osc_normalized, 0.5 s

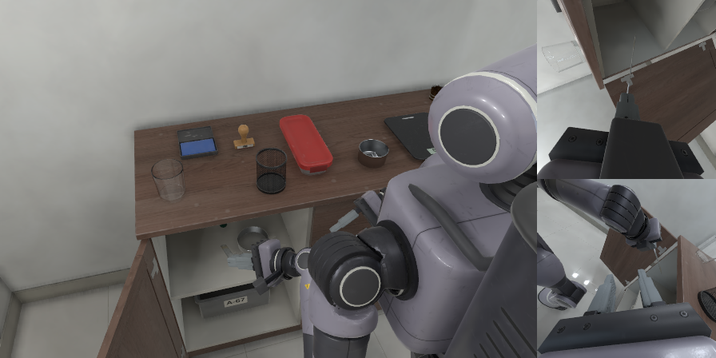R 289 127 827, -16 86 -48, 71 44 56, 40. L 324 376 775, 56 70 -44, -60 -2 -80, 0. Camera -243 441 1556, 71 -18 -68, -25 -97 0

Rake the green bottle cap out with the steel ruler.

[0.216, 0.201, -0.258, 0.425, 0.234, -0.289, 0.14, 0.284, 0.005, -0.040, -0.211, 0.311, -0.411, 0.99]
